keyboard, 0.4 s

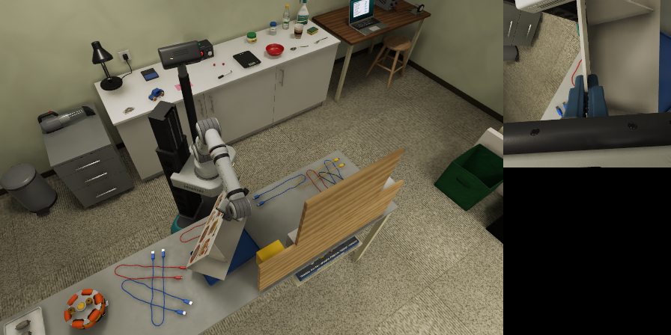R -125 1184 690, -35 84 43, 83 48 -27, 3. Base. Camera 1481, 0 78 62, 100 1 0

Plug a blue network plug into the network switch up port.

> a10 f1 s12 q6 x3
